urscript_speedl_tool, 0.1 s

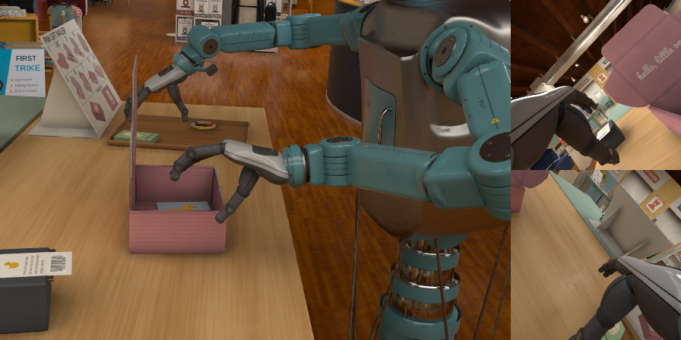R -215 432 1693, -6 100 3, -94 -4 -34, 96, tips 15 -22 117, 21 115 118, 4 116 119. L -62 378 1031, -70 71 -6, 71 71 6, 85, tips 15 3 125, 21 -97 125, 4 -97 126. Base. Camera 1310, 2 31 95, 100 -6 0

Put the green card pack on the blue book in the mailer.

speedl(in_tool([-0.167, 0.026, 0.043, 0.08, 0.11, 0.70]), a=5) # right
rq_move(0) # right
set_thumb([0.000, 0.000, 0.000]) # right
set_index([0.000, 0.000, 0.000]) # right
set_middle([0.000, 0.000, 0.000]) # right
speedl(in_tool([0.000, 0.000, 0.000, 0.00, 0.00, 0.00]), a=5) # left
rq_move(28) # left
set_thumb([0.000, 0.000, 0.000]) # left
set_index([0.000, 0.000, 0.000]) # left
set_middle([0.000, 0.000, 0.000]) # left
set_base([0.000, 0.000, 0.00])
